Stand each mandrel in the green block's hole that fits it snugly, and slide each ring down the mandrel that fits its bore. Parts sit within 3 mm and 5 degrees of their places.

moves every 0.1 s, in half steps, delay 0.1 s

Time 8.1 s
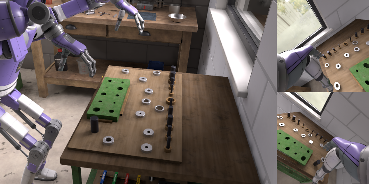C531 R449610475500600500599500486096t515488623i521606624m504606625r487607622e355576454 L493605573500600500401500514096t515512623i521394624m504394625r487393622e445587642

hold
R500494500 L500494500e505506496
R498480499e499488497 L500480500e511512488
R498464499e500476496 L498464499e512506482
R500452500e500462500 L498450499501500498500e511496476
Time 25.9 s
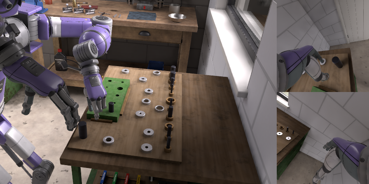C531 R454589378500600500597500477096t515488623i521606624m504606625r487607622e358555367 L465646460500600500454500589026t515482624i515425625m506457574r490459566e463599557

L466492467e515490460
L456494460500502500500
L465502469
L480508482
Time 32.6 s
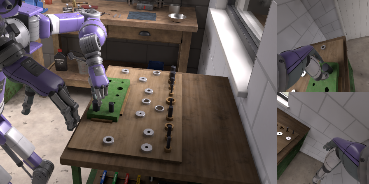C531 R454589378500600500597500477096t515488623i521606624m504606625r487607622e358556367 L466648486499600500455499589024t515480624i515426625m506456568r490459562e447598583

L596468496500494500500i500504500
L600482496500492500500t500496500i500503500m500500501
L603490495500492500500t500499500i500501500
L606496495499492497500t500496499i500504499
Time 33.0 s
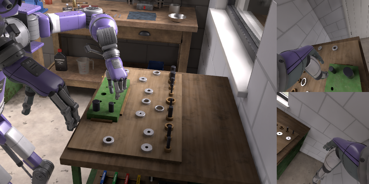C531 R454590378500600500597500477096t515488623i521606624m504606625r487607622e358555367 L485640486499600500451499587018t515476624i515430625m506456574r490459566e451594578

L603502495499494497500t500490498i501510498m500500497r500500497e527500460
L605506496501494498500t500499500i500501500m499500500r500501500e531500453
L605508496501492498500t499504501i499497501m500500501e531504448
L605514496499492497500m500500502r500500502e532508442
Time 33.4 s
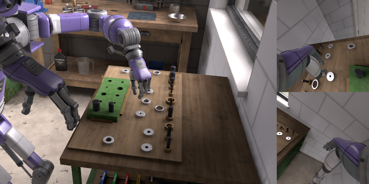C531 R454590378500600500597500477096t515488623i521606624m504606625r487607622e358556367 L510641484498600500446499584009t515470623i516435624m506456573r490460565e459595566

L606512495499492497500
L596518496499492497500i500499500
L585520495499494497500
L558518498501496498500
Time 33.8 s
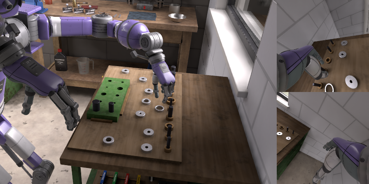C531 R454589378500600500597500477096t515488623i521606624m504606625r487607622e358556367 L532644483499600499442500581017t515476624i515431625m506456574r490460566e465598551

L535514499
L516508500
hold
L500502500
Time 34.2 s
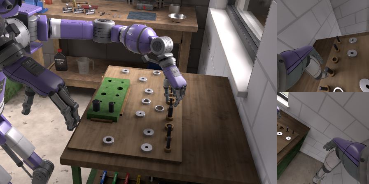C531 R454589378500600500597500477096t515488623i521606624m504606625r487607622e358556367 L539646483499600500441500580017t515476624i515431625m506456574r490460567e466599547

L500502500501498498500
hold
hold
hold
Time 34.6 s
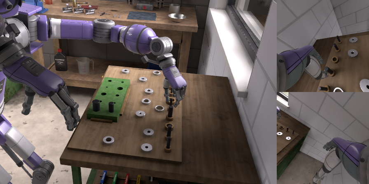C531 R454589378500600500597500477096t515488623i521606624m504606625r487607622e358556367 L539646483500600500440500580017t515476624i515431625m506456574r490460567e466599547

L500510500
L500524500t501496500i500502500
L500536500t501494500i500504500
L502538501i500504500
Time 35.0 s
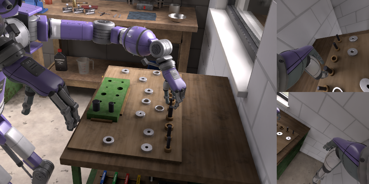C531 R454589378500600500597500477096t515488623i521606624m504606625r487607622e358556367 L539650483500600500440500580015t515474624i515432625m506456574r490460567e466600547

L500532500t500495500i500504500
L500522500t500496500i500504500
Lt499496500i500504500
L500504500t500496500i500505500
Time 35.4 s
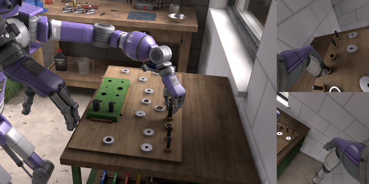C531 R454589378500600500597500477096t515488623i521606624m504606625r487607622e358556367 L539656483500600500440500580007t515468625i515436625m506456574r490460567e466603546

Lt500499500i500501500
Lt501493498i501507498m500500499r500500498
Lt501486495i502513495m500500497r500500497
Lt502482494i503517494
Lt502483494m500500497r500500497
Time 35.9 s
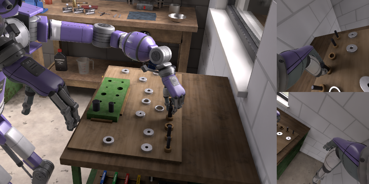C531 R454589378500600500597500477096t515488623i521606624m504606625r487607622e358556367 L539656483500600500440500580004t515466624i515438625m506456573r490460565e466604546

L500496500t502482494i503518494m500500497r500500497
L500492500t502482493m500500497
L500480500t502481493i503518493m500500497r500500497e501484503
L496468503i503519493m500500497e501478507
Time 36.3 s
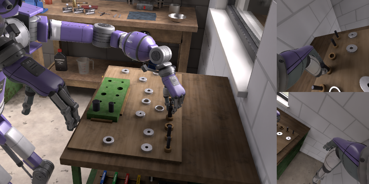C531 R454589378500600500597500477096t515488623i521606624m504606625r487607622e358556367 L539655483500600500440500580003t515466624i516439625m507456569r490460561e466602546

L484456516m500500497r500499497e494476531
L468450533m500500497r500499497e483476559
L445456554e473480586
L430464569m500500497r500499498e457482602
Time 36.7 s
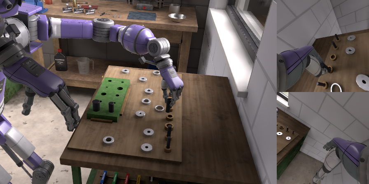C531 R454590378500600500597500477096t515488623i521606624m504606625r487607622e358556367 L534645488500600500440500580003t515465624i515439625m507456565r490459557e463597559

L423476576e449486600
L421478577
L418484578
L420486579
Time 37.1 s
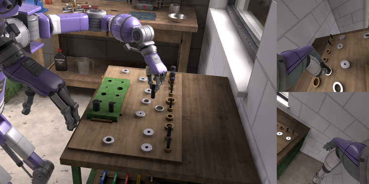C531 R454590378500600500597500477096t515488623i521606624m504606625r487607622e358556367 L519641502501600500440500580003t515465624i515439625m507456563r490458556e454595575

L419488581
L420490579
L417492580
L416494582
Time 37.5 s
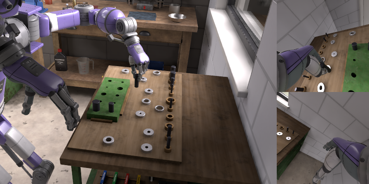C531 R454589378500600500597500477096t515488623i521606624m504606625r487607622e358556367 L502638519501600500440501580003t515465624i515439625m507456563r490458556e437594592

L419496581
L419498581
L424500575
L430502569
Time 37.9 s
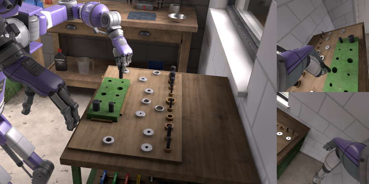C531 R454589378500600500597500477096t515488623i521606624m504606625r487607622e358556367 L482637539501600500440500580003t515465624i515439625m507456563r490458556e408591605

L451506548e431498512
L469508531
L488504514
L497502505
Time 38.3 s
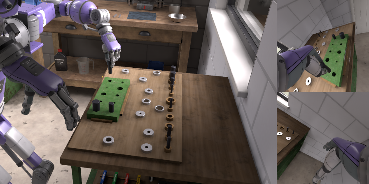C531 R454589378500600500597500477096t515488623i521606624m504606625r487607622e358556367 L473638547501600500440500580003t515465624i515439625m507456563r490458556e398590607

hold
L500500500
hold
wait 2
L500522500497500501500
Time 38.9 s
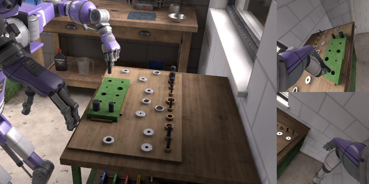C531 R454589378500600500597500477096t515488623i521606624m504606625r487607622e358556367 L473639548500600500440500580003t515465624i515439625m507456563r490458556e397590607

L499542502494500499500
L499546502
L499538502
L500528500
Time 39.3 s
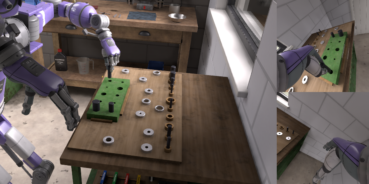C531 R454589378500600500597500477096t515488623i521606624m504606625r487607622e358556367 L472646548500600497440502580003t515465624i515439625m507456563r490458556e396590607

L500520500
hold
L500502500
hold
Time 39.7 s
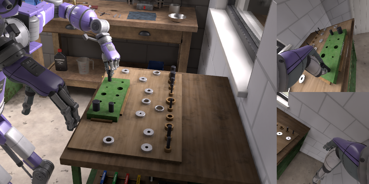C531 R454589378500600500597500477096t515488623i521606624m504606625r487607622e358556367 L472650548500600497440502580003t515465624i515439625m507456563r490458556e397590607

hold
L500516500t501490497i502510497
L500528500t500499500i500501500
L500522500t500501500i500499500
